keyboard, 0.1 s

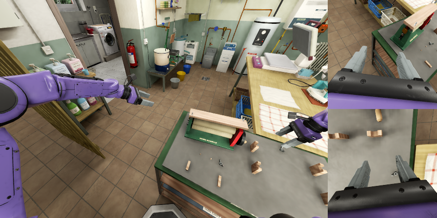R 614 504 300, -22 97 8, 34 0 94, 62. L -84 392 487, 77 57 30, 36 0 -93, 70. Base. Camera 1501, 0 69 72, 100 0 0

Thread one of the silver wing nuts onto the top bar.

R> d18 f14 w1 k1 l2
